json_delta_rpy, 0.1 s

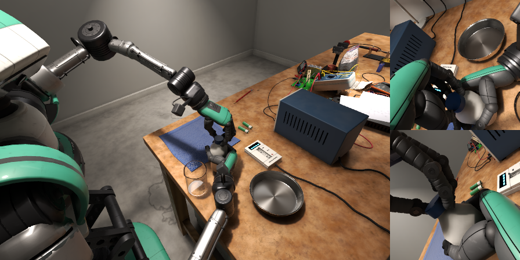R 510 -98 76, 4 100 -6, 100 -4 0, 12, tips 16 25 121, 21 57 124, 5 47 121, -12 52 119, -28 67 109. L 505 -137 130, -1 -1 -100, -66 75 -1, 12, tips -3 -34 120, 26 -59 125, 3 -63 126, -12 -56 122, -28 -58 109. Camera 197 -520 594, 39 66 -64, 82 -56 -9

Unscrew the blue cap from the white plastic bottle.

{"right": {"grip": 0.00, "index": {"index_x": -0.5, "index_y": -1.9, "index_z": -1.9}}, "left": {"position": {"x": 0.1, "y": 0.7, "z": 1.0}, "rotation": {"roll": 0.4, "pitch": 0.0, "yaw": 4.7}, "grip": 0.01}}
